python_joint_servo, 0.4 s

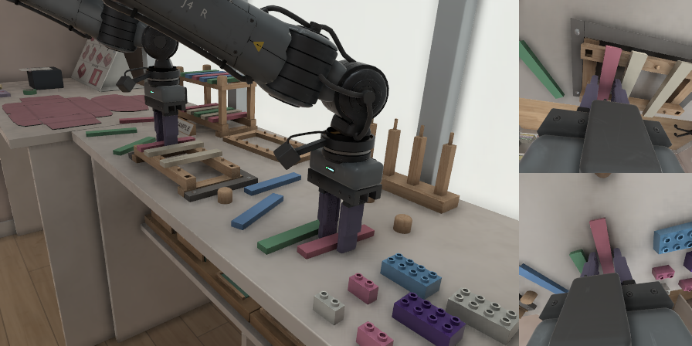R joints -13 -6 28 83 -3 -68 -20, 274 -382 13, 0 0 -100, -11 -99 0, 30. L joints -17 9 -38 92 12 -73 28, 232 77 46, 0 0 -100, 0 -100 0, 28. Torso joints 697. Base. Camera -133 -715 308, 58 73 -36, 79 -61 2
right.servo_j([-0.231, -0.099, 0.488, 1.443, -0.048, -1.194, -0.343])
right.gripper.move(0.030)
left.servo_j([-0.292, 0.160, -0.667, 1.605, 0.206, -1.274, 0.487])
left.gripper.move(0.028)
torso.move(0.697)
base.move(0.000, 0.000, 0.000)

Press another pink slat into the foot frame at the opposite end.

right.servo_j([-0.233, -0.101, 0.488, 1.451, -0.049, -1.200, -0.343])
right.gripper.move(0.000)
left.servo_j([-0.293, 0.162, -0.668, 1.610, 0.207, -1.277, 0.487])
left.gripper.move(0.036)
